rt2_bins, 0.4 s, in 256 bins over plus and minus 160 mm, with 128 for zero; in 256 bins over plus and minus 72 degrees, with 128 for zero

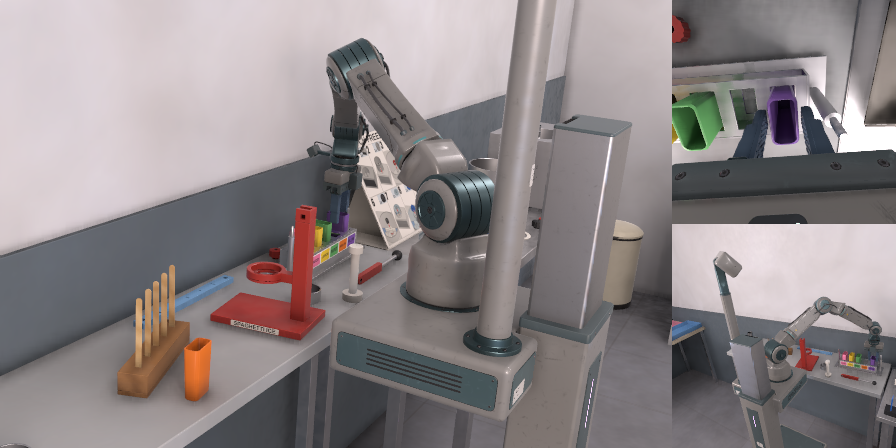R 515 -432 94, 4 -1 -100, 7 -100 2, 35. Base. Camera -437 1356 701, 45 -84 -30, -87 -49 7

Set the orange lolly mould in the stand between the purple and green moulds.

0 126 138 159 128 128 128 174 128 128 128
